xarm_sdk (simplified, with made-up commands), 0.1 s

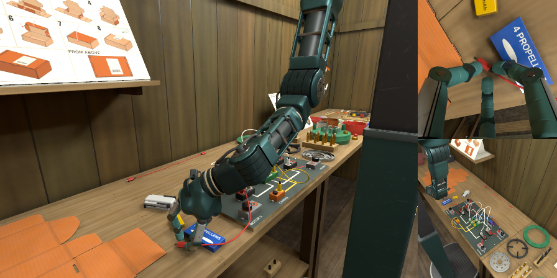R 193 410 30, 29 15 -95, -82 -47 -32, 18, tips 0 -17 152, 15 9 152, -15 8 153. Base. Camera -173 690 396, 69 -68 -27, -71 -71 -3
arm.set_servo_cartesian([192.6, 409.7, 29.6, -161.1, -0.6, -60.3])
arm.set_gripper_position(101)
arm.move_thumb(0.0, -17.2, 152.2)
arm.move_index(14.8, 8.6, 152.4)
arm.move_middle(-14.6, 8.4, 152.6)
base.move(0.0, 0.0, 0.0)

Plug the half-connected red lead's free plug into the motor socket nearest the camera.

arm.set_servo_cartesian([194.6, 410.8, 18.5, -160.9, -0.4, -60.5])
arm.move_thumb(0.0, -17.2, 152.1)
arm.move_index(15.3, 8.4, 152.5)
arm.move_middle(-14.7, 8.2, 152.6)
